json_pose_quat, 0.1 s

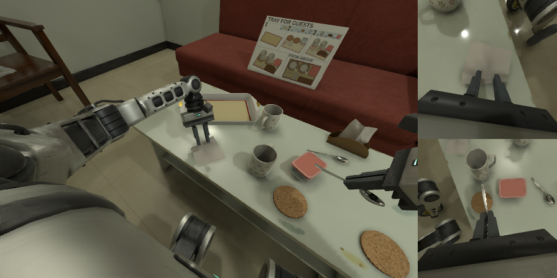R 403 -163 176, 15 43 -89, 94 -34 0, 4. L 462 252 32, -31 -39 -87, -78 62 0, 27. Base. Head 28 48. Camera 109 37 500, 59 32 -74, 47 -88 0
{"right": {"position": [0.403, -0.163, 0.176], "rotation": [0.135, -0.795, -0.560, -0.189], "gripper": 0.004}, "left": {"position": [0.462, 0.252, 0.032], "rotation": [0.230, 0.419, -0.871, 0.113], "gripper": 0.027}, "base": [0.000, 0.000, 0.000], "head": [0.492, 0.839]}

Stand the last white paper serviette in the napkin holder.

{"right": {"gripper": 0.000}, "left": {"position": [0.461, 0.252, 0.019], "rotation": [0.230, 0.418, -0.871, 0.114]}, "head": [0.490, 0.838]}
